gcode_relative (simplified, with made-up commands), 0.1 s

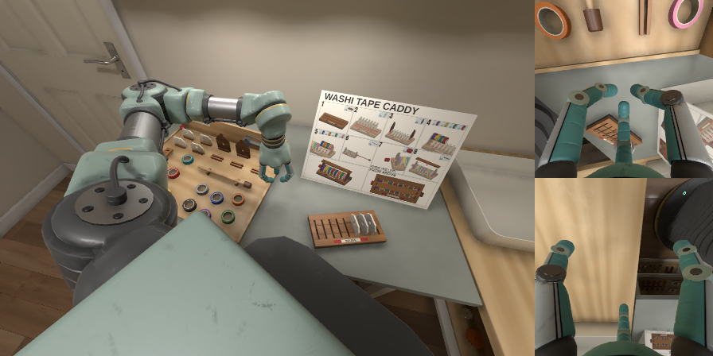R 303 -469 151, 0 0 -100, 0 100 0, 142, tips 0 -82 147, 71 41 147, -71 41 147. L 403 297 90, 8 -5 -100, 75 66 2, 23, tips 0 20 147, 17 -10 146, -16 -9 147. Base. Head 42 52. Camera 80 50 594, 46 41 -78, 66 -75 0

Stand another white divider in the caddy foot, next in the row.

T2 G91 G1 X-4.1 Y24.3 Z0.5 A0.2 B-0.1 C2.5 S22.4
